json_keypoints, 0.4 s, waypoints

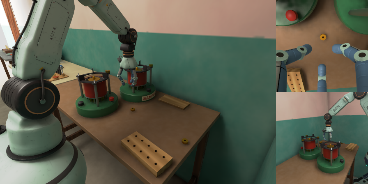R 444 -51 182, 0 1 -100, 61 -79 -1, 46, tips 0 -31 147, 27 15 147, -27 16 146. Base. Camera -246 -485 506, 79 44 -43, 48 -88 -2
{"arm": {"points": [443.7, -52.1, 301.6, 423.5, -24.9, 181.8, 464.0, -76.9, 181.3], "thumb": [0.0, -31.0, 146.8], "index": [27.0, 15.2, 146.7], "middle": [-26.7, 15.6, 146.4]}, "base": [0.0, 0.0, 0.000]}

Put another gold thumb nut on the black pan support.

{"arm": {"points": [441.1, -67.6, 228.3, 411.4, -53.2, 108.4, 470.9, -81.7, 108.3], "thumb": [0.0, -30.8, 146.8], "index": [27.7, 15.9, 145.9], "middle": [-26.9, 15.6, 146.4]}, "base": [0.0, -0.1, 0.000]}
